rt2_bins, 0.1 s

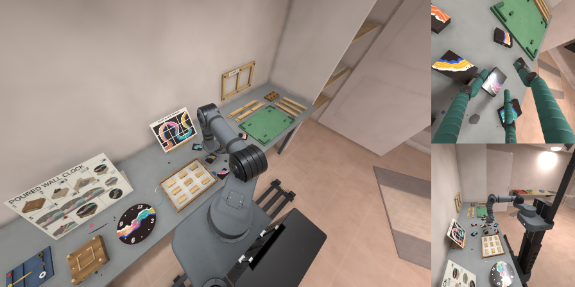R 414 -424 68, -4 -75 -66, -2 -66 75, 73. Base. Head -41 52. Camera -3 119 955, 47 -41 -78, -65 -76 0

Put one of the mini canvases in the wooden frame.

0 128 126 122 128 128 128 110 128 128 128 128 128
